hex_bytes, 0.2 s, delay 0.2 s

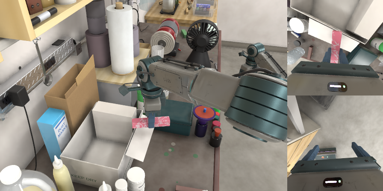R 620 802 1199, 0 100 0, 86 0 50, 110. L 26 568 600, 1 100 0, -9 0 100, 24. Camera 1656, 0 61 80, 100 0 0

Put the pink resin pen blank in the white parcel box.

8008008008008008000009CF7C980A7E97F7861FF4
